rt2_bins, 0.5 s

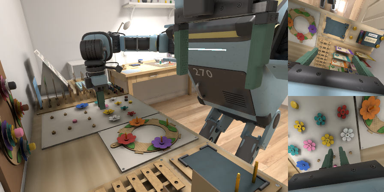R 522 -196 56, 0 1 -100, 12 99 1, 20. L 489 263 240, 0 0 -100, 0 100 0, 110. Base. Camera 713 424 298, -50 -80 -33, -83 55 -7

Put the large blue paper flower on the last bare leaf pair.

0 148 41 128 128 129 136 209 128 128 128 128 128 128 0 128 128 128
